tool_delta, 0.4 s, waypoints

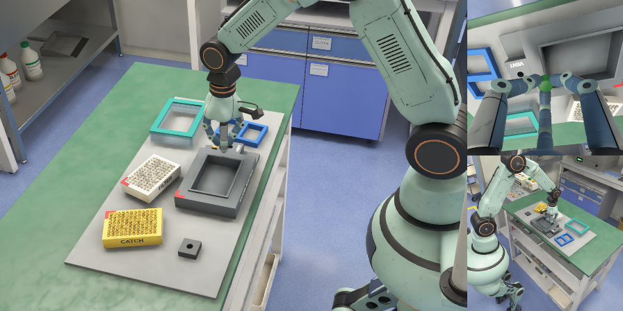R -33 805 1017, 0 100 0, -85 -1 -53, 14, tips 0 -14 145, 13 8 145, -14 8 145. Base. Camera 901, -1 64 77, 100 1 0

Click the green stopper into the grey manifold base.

R463462511501498516508t500526483i466482472m533481471 B500500500
